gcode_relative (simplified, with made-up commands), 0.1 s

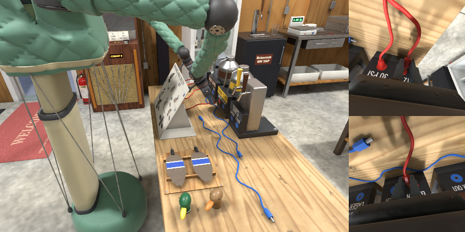R 721 22 71, 45 0 -89, -1 100 0, 15. L 714 435 73, 44 3 -90, -7 100 0, 15. Base. Camera 363 -1093 664, 10 85 -51, 99 -13 -2

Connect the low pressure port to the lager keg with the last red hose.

T1 G91 G1 X2.2 Y4.7 Z-1.1 A0.0 B0.0 C0.0 S0.0
T2 G91 G1 X3.7 Y0.5 Z-1.9 A0.0 B-0.2 C-0.4 S0.2
